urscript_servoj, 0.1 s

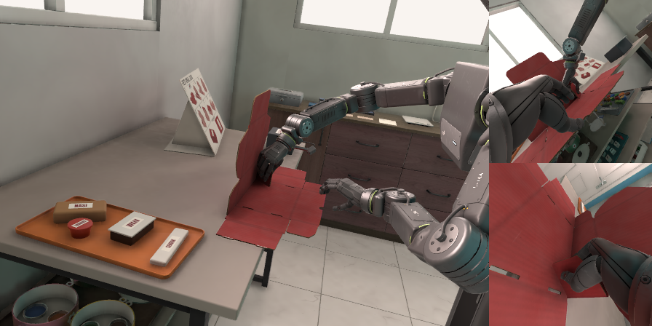R joints 71 36 -95 85 81 -27 -30, 580 -68 827, 30 2 -95, 29 95 11, 0, tips 15 30 101, 17 39 105, 3 35 104, -9 33 100, -18 37 91. L joints 24 47 -84 128 -53 -49 90, 370 21 841, 57 -37 -74, -62 39 -68, 39, tips 12 -14 104, 17 -65 105, 3 -66 105, -10 -66 102, -23 -68 91. Torso joints 711. Base. Camera 407 1018 1261, 21 -92 -34, -96 -26 12
servoj([1.2395, 0.6270, -1.6645, 1.4805, 1.4066, -0.4662, -0.5151]) # right
rq_move(255) # right
set_thumb([0.015, 0.030, 0.101]) # right
set_index([0.017, 0.039, 0.105]) # right
set_middle([0.003, 0.035, 0.104]) # right
set_ring([-0.009, 0.033, 0.100]) # right
set_little([-0.018, 0.037, 0.091]) # right
servoj([0.4152, 0.8276, -1.4670, 2.2375, -0.9323, -0.8553, 1.5681]) # left
rq_move(131) # left
set_thumb([0.012, -0.014, 0.104]) # left
set_index([0.017, -0.065, 0.105]) # left
set_middle([0.003, -0.066, 0.105]) # left
set_ring([-0.010, -0.066, 0.102]) # left
set_little([-0.023, -0.068, 0.091]) # left
set_torso([0.711])
set_base([0.000, 0.000, 0.0000])

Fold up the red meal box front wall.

servoj([1.2203, 0.6062, -1.6657, 1.4368, 1.4582, -0.4670, -0.5673]) # right
set_thumb([0.019, 0.064, 0.080]) # right
set_index([0.014, 0.016, 0.091]) # right
set_middle([0.006, 0.025, 0.098]) # right
set_ring([-0.009, 0.032, 0.099]) # right
set_little([-0.023, 0.039, 0.092]) # right
servoj([0.3304, 0.8192, -1.4690, 2.0859, -1.3888, -0.7900, 1.9229]) # left
rq_move(130) # left
set_thumb([0.012, -0.013, 0.104]) # left
set_ring([-0.010, -0.067, 0.102]) # left
set_base([0.000, 0.000, 0.0001])
